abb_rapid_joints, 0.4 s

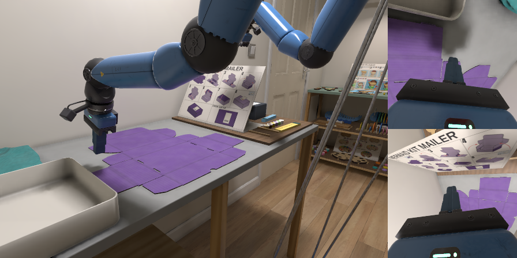R joints 10 19 112 4 -103 -97, 594 -288 316, 47 0 -88, -88 1 -47, 0. L joints 10 20 66 3 -71 -101, 601 300 60, 26 0 -97, 97 0 26, 0. Torso joints 820. Base. Camera -54 569 311, 68 -68 -28, -71 -71 0
T_ROB_R: MoveAbsJ [9.7,18.7,112.3,4.4,-103.1,-97.0], vmax, fine, tool0;
T_ROB_R: g_MoveTo 0.0;
T_ROB_L: MoveAbsJ [10.5,19.7,66.2,2.8,-71.2,-101.2], vmax, fine, tool0;
T_ROB_L: g_MoveTo 0.0;
Set_torso [820.1];
Set_base [0.0,0.0,0.0];

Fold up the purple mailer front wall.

T_ROB_R: MoveAbsJ [2.9,14.3,102.4,0.9,-92.7,-92.1], vmax, fine, tool0;
T_ROB_R: g_MoveTo 0.3;
T_ROB_L: MoveAbsJ [10.5,20.4,62.4,2.9,-67.9,-101.4], vmax, fine, tool0;
T_ROB_L: g_MoveTo 0.3;
Set_base [0.0,0.1,0.0];
